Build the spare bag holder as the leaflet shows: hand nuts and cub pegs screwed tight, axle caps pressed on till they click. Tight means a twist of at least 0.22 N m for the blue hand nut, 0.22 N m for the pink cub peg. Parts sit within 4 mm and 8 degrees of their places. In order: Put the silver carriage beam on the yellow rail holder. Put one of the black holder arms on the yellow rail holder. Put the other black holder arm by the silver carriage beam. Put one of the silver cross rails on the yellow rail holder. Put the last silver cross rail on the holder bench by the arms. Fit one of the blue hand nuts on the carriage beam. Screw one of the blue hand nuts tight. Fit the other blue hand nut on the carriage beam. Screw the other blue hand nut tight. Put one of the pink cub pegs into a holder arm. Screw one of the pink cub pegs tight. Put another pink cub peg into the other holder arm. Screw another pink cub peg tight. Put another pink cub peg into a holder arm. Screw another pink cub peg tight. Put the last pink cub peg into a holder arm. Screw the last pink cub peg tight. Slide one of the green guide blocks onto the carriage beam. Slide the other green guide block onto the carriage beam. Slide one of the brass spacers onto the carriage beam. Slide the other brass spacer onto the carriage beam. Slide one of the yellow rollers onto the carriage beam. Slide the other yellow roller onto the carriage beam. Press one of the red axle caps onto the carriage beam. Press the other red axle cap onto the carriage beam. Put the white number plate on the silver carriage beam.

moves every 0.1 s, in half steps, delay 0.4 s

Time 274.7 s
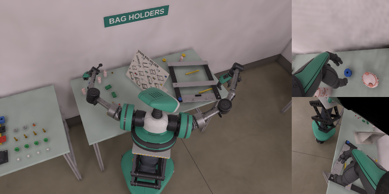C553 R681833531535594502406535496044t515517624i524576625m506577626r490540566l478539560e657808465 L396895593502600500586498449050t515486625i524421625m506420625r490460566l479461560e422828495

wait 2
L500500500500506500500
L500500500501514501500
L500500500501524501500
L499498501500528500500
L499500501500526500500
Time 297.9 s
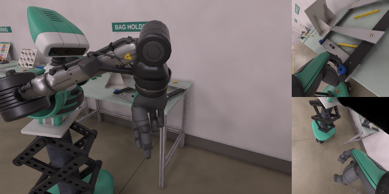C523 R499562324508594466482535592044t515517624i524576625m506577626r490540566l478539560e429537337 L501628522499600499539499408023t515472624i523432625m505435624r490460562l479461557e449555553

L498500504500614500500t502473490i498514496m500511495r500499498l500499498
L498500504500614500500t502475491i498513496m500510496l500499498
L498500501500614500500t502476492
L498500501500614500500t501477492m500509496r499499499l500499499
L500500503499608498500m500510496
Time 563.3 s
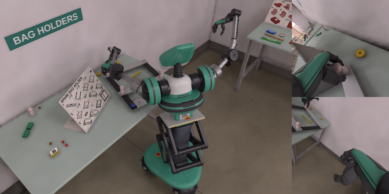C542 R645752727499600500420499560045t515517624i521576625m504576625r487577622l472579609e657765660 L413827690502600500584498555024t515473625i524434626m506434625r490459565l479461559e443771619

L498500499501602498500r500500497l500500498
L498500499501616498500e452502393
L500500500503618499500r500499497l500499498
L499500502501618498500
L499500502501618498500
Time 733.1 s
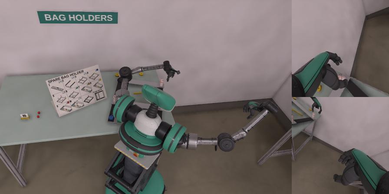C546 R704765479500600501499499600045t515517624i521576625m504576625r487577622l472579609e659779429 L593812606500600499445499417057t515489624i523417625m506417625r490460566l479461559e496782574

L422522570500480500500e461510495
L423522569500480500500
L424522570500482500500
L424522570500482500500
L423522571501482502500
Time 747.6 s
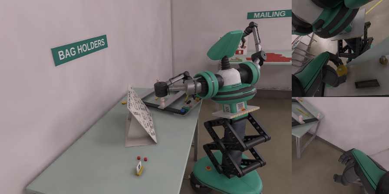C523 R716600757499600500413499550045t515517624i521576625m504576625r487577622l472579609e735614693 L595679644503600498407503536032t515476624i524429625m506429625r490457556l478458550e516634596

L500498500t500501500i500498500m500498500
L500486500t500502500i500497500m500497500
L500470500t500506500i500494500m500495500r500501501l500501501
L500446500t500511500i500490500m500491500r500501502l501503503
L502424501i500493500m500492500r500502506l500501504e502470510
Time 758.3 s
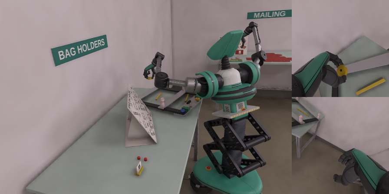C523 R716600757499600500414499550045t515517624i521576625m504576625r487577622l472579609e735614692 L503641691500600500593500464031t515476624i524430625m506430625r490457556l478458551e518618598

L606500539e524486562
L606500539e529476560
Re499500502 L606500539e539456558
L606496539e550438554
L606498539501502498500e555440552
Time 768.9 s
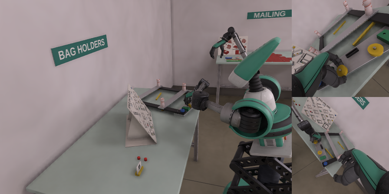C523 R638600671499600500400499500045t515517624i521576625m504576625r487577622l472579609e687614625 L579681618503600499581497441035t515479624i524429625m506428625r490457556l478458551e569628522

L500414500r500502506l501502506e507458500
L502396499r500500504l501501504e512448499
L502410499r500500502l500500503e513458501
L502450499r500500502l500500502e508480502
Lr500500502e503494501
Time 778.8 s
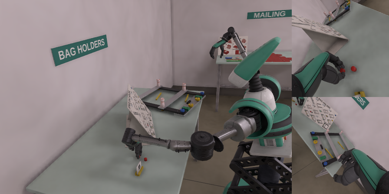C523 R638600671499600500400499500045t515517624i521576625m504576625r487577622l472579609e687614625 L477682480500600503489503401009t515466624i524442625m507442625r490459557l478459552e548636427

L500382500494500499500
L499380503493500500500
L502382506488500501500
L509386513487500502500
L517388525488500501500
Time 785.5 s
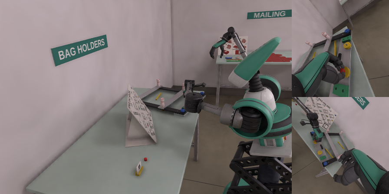C523 R638600671499600500400499500045t515517624i521576625m504576625r487577622l472579609e687614625 L579674618506600500489501401009t515466624i523442625m506442625r490457556l478458551e557625511

L500504500t502476490i498513495m499512494r500500499l501500500
L502506499t502477491m498511495
L502508499t501478491i498512495
L500510500t501479492i497511496m499510495
L500514500t501480493
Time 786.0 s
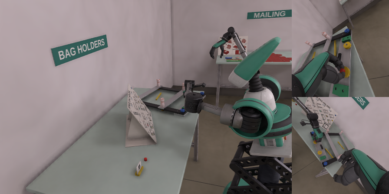C523 R638600671499600500400499500045t515517624i521576625m504576625r487577622l472579609e687614625 L579675618506600500489501401008t516465624i523442625m507442625r490457557l478458552e557625511

L500516500t502481493i498510497m500509496
L500516500
L500516500
Li499509496m500508497
Lt501481493
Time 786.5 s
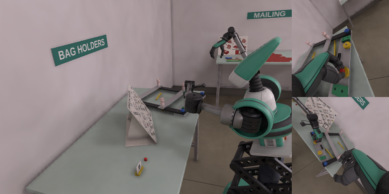C523 R638600670499600500400499500045t515517624i521576625m504576625r487577622l472579609e687614625 L579676618506600501489501401008t515466624i523443625m506443625r490457556l478458551e557626511

Li498508497
Lt501480493
Lt502478492i498509497
Lm499509496
hold
L500510500
L500506500
L500502500
L500496500e502492503
L500494500e502488499
L501492502
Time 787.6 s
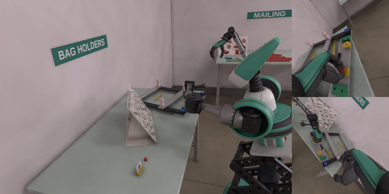C523 R638600670499600500400499500045t515517624i521576625m504576625r487577622l472579609e687614625 L579676618506600501489501401008t515466624i524443625m506443624r490457556l478458551e557626511

hold
Lt501480492m500508496
Lt501481493m500508497
Li498509497
Li498508497
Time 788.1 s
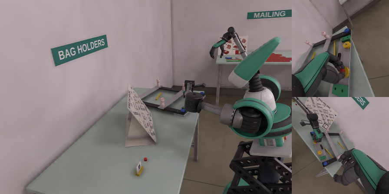C523 R638600671499600500400499500045t515517624i521576625m504576625r487577622l472579609e687614625 L579675618506600500489500401008t515466624i524443625m506443626r490457556l478458551e557624511

L500494500t501482494m500507497
Lt501483494
hold
Lt501488496i499506498m500505498
L501494502501500504500t500496499i499502499m500502499
L501494502502500506500t500501500i500499500m500499500
L503494501501500504500i500499500m500498500
L502494499t500500499i500498500m500497500
L502490499t500501499i500497500m500497500
L499478498t500505500i500493500m500493500r500501501l500501501
L498452497t500510500i500489500m500489500r500502504l500500503
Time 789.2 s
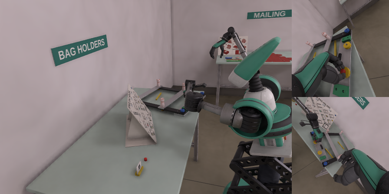C523 R638600671499600500400499500045t515517624i521576625m504576625r487577622l472579609e687614625 L579675619503600501489501401012t515469625i524442625m506442626r490457556l478458551e557624511

L494428492t500507500l500501504
L486412476500502500500r500501507
L474408455l501503504e478458462
L461420432500504500500r500500504l501502503e465462439
L449438416500504500500r500500502l501501503
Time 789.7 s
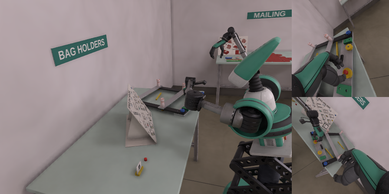C523 R638600671499600500400499500045t515517624i521576625m504576625r487577622l472579609e687614625 L579667618503600500489501401028t515475624i524433625m506432626r490459559l478459553e557622511

L442460406497506499500
L439474401497506499500r500500501
L436486401l500500501e462506407
L437494398499506498500e468510401
L437500398e475514401
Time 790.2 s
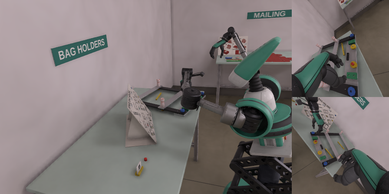C523 R638600671499600500400499500045t515517624i521576625m504576625r487577622l472579609e687614625 L568647601502600501486501401033t515477624i524430625m506429626r490460565l479461559e548613494

L437500398497506499500
L437502398497506499500
L438502400499506498500
L437504398499506498500e501516414
L437502398497506499500
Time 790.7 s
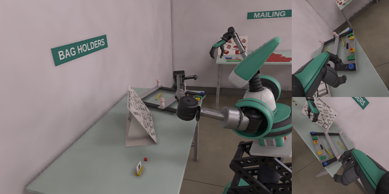C523 R638600671499600500400499500045t515517624i521576625m504576625r487577622l472579609e687614625 L551645576502600501482501402033t515477624i524430625m506429626r490460566l479461560e541616470

L437500398498506501500
L438504397
L437502398499504498500
L438500400499506498500
L438500400497506499500e518506449
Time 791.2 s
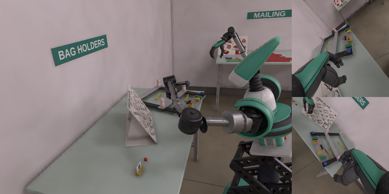C523 R638600671499600500400499500045t515517624i521576625m504576625r487577622l472579609e687613625 L536645554501600501477502403033t515477624i524430625m506429626r490460566l479461560e541620452

L438500400498506501500e519502453
L438500400497506499500e517504461
L436500401496506501500e514504471
L438502400494504502500e511502478
L438502400494504502500e511498480
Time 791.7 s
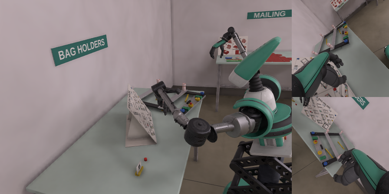C523 R638600671499600500400499500045t515517624i521576625m504576625r487577622l472579609e687614625 L520645528501600501473502404033t515477624i524430625m506429626r490460566l479461560e545624435

L439506401496506501500
L437514402
L438526404500504500500
L443542408502504499500
L451562419504506499500
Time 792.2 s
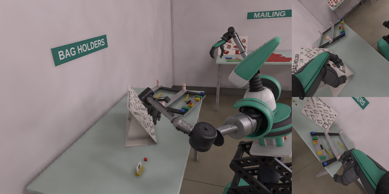C523 R638600671499600500400499500045t515517624i521576625m504576625r487577622l472579609e687614625 L504645503500600499468499405033t515477624i524430625m506429626r490460566l479461560e549625427

L460580435
L473586458
L487580477500500500500
L496562491
L499546498
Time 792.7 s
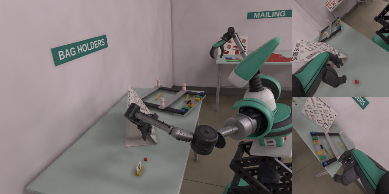C523 R638600671499600500400499500045t515517624i521576625m504576625r487577622l472579609e687614625 L489656481500600502464502407033t515477624i524430625m506429626r490460566l479461560e550627425

L500528500
L501516502
L500508500
hold
hold
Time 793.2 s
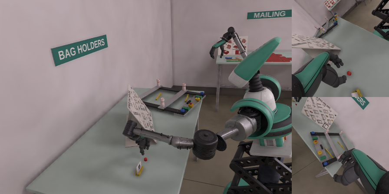C523 R638600671499600500400499500045t515517624i521576625m504576625r487577622l472579609e687614625 L486673477501600502464502407033t515477624i524430625m506429626r490460566l479461560e550632424

hold
L502514499
L503530501500502500500
L502544499e502502499
L500544500
L501532497
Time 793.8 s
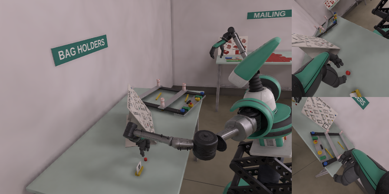C523 R638600671499600500400499500045t515517624i521576625m504576625r487577622l472579609e687614625 L486675477501600502464502407033t515477624i524430625m506429626r490460566l479461560e550633424

L502522499
L500510500
L500506500
hold
hold
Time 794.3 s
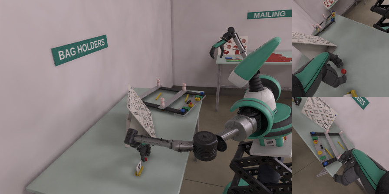C523 R638600671499600500400499500045t515517624i521576625m504576625r487577622l472579609e687614625 L486684477501600502464502407033t515477624i524430625m506429626r490460566l479461560e550634424

hold
Lt500496500i500505500m500506500
hold
Lt500496500i500505500m500506499
Lt500497500i500505500m500506499
Lt500497500i500505500m500505500
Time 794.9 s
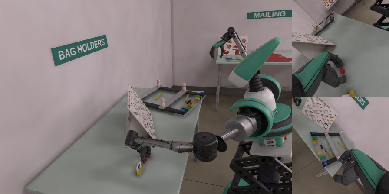C523 R638600671499600500400499500045t515517624i521576625m504576625r487577622l472579609e687614625 L486686477501600502464502407033t515477624i524430625m506429626r490460566l479461560e551634424

Lt500497500i500505500m500504500
Lt500496500i500505500m500504500
Li500505500m500504500
Lt499496500
Lt500499500i500501500m500500499
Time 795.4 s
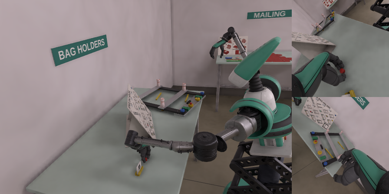C523 R638600671499600500400499500045t515517624i521576625m504576625r487577622l472579609e687614625 L486686477501600502464502407017t516471624i524439625m506440625r490460566l479461560e551634424

Lt500494499i499502499m500502499r500500499l500500499
Lt501490497i499504498m500504498r500500497l501500497
Lt501489497i499505498
Lt501489497i499507498m500506498r500500497l501499497
Lr500500497l501500497
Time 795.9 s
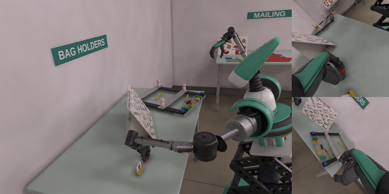C523 R638600671499600500400499500045t515517624i521576625m504576625r487577622l472579609e687614625 L486685477501600502464502407012t515469625i524442626m506442625r490460566l479461560e551634424

Lr500500497l500500498
Lr500500497l500500498
L500496500
L500490500r500499497l500499498
L500482500
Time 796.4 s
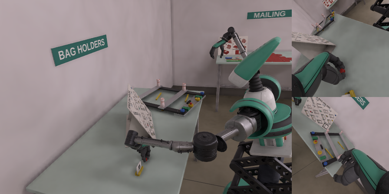C523 R638600671499600500400499500045t515517624i521576625m504576625r487577622l472579609e687614625 L486686477501600502464502407009t515468624i524444625m507443625r490460561l480461555e551634424

L501474502
L506460505i498505498r500499498l500499499
L514446513
L529438531498502501500
L548440555i499506498r499499499l500499499
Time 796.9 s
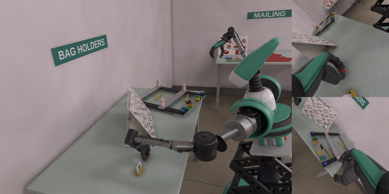C523 R638600671499600500400499500045t515517624i521576625m504576625r487577622l472579609e687614625 L486683477501600502464502407009t515468624i524444625m507443625r490459558l479460552e551634424

L566448574
L574460582
L576470586
L578478587
L578484587502502499500e496492505
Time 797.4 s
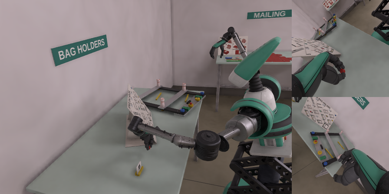C523 R638600671499600500400499500045t515517624i521576625m504576625r487577622l472579609e687614625 L494670485500600501463501407010t515468624i524443625m507443625r490458556l478458551e552631422

L579486589e492490510
L579486589
L579486589
L578484587502502499500
L578486587
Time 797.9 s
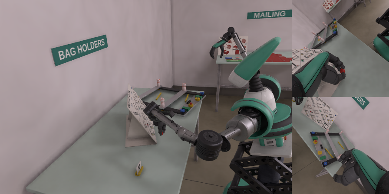C523 R638600671499600500400499500045t515517624i521576625m504576625r487577622l472579609e687614625 L516663508500600500462500408009t515468624i524443625m507443625r490457556l478458551e552629421

L578486587
L578486587e474488554
L578486587e476480560
L579486586502502499500
L580484588
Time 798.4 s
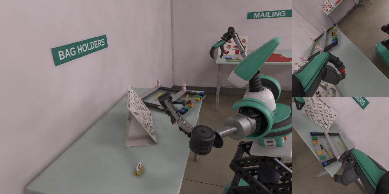C523 R638600671499600500400499500045t515517624i521576625m504576625r487577622l472579609e686614625 L534660528501600500461500408009t515468624i524443625m507443625r490457556l478458551e548629428

L579486589t502489496r500499500
L567488575e487480572
L548490555e493482553
L528494529
hold
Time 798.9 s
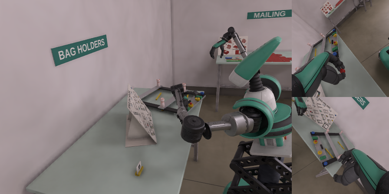C523 R638600671499600500400499500045t515517624i521576625m504576625r487577622l472579609e687614625 L557656552502600500460500408009t516468624i524443625m507443625r490457556l478458551e541625449

L503500501
hold
hold
hold
B500499500
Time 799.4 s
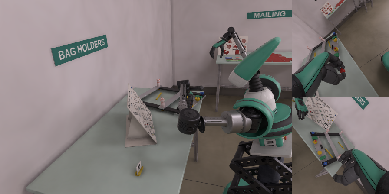C523 R638600671499600500400499500045t515517624i521576625m504576625r487577622l472579609e687614625 L564655560502600500460501408009t516467624i524443625m507443625r490457556l478458551e540622456

B503491500
L500498500 B508477500
B512462499
Lt500489497 B515454499
B515454499
B513462499
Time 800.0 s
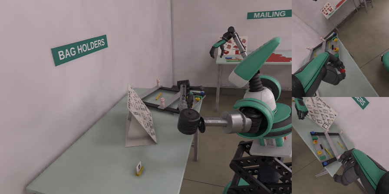C523 R638599673499600501400499500045t515517624i521576625m504576625r487577622l472579609e688614629 L564655562502600501460502408009t516467624i524443625m507443625r490457556l478458551e541623460

B507477499
hold
hold
hold
hold
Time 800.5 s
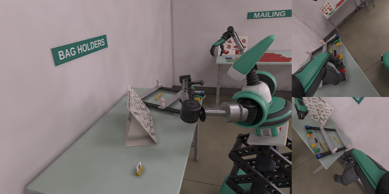C523 R646601696499600499400499500045t515517624i521576625m504576625r487577622l472579609e694614648 L571655585502600500460500409009t516468624i524443625m507443625r490457556l478458551e547623481

hold
hold
hold
hold
hold
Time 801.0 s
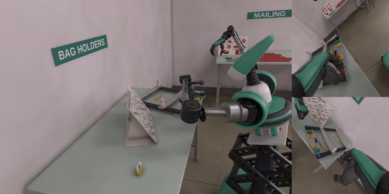C523 R646600695499600500400499500045t515517624i521576625m504576625r487577622l472579609e694614648 L571655584502600500460501409009t516468624i524443625m507443625r490457556l478458551e547623481

hold
L509502520
L520502542
L529504570500498500500
L537506588e506486589
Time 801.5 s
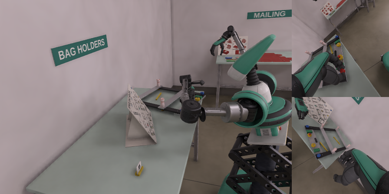C523 R646600695499600500400499500045t515517624i521576625m504576625r487577622l472579609e694614648 L571655584502600500460501409009t516468624i524443625m507443625r490457556l478458551e547623481

L542508598501498502500
L544506598501498502500
L542506598
L542508598503498500500e532492595
L543510599503496500500e540492596
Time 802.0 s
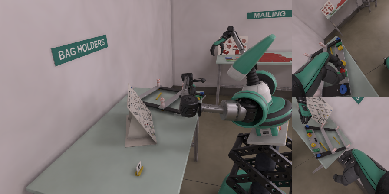C523 R646600695499600500400499500045t515517624i521576625m504576625r487577622l472579609e694614648 L577656599502600500460501408009t516468624i524443625m507443625r490457556l478458551e547621494

L543510599e547496592
L542514598
L541520593501498502500
L536528582
L529536565503498500500
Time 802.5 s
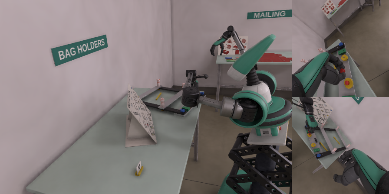C523 R646600695499600500400499500045t515517624i521576625m504576625r487577622l472579609e694614648 L589658624503600499462500407009t516468624i524443625m507443625r490457556l478458551e554619519

L515540539503498500500
L505538514
L498528501e498508501
L500518500t499490497i499505498e498502497
L500508500
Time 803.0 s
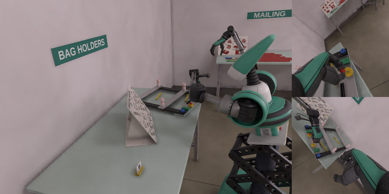C523 R646600695499600500400499500045t515517624i521576625m504576625r487577622l472579609e694614648 L598666645503600499463500407009t516468624i524443625m507443625r490457556l478458551e569624541

L500504500
hold
hold
hold
hold
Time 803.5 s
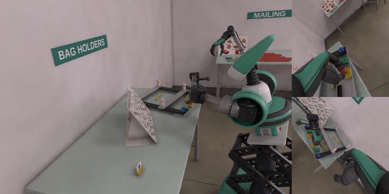C523 R646600695499600500400499500045t515517624i521576625m504576625r487577622l472579609e694614648 L598671645503600500464501407009t515468624i524443625m507443625r490457556l478458551e569625541

L499504498498500497500
L499508498497500495500
L499508498
L500506500
L500506500
L500506500t501490497m499506497
L500506500
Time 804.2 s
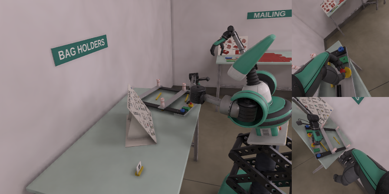C523 R646600695499600500400499500045t515517624i521576625m504576625r487577622l472579609e694614648 L598672645505600498464500407009t515468624i524443625m507443625r490457556l478458551e569627541

L500506500
L502504499
hold
L499502498
hold
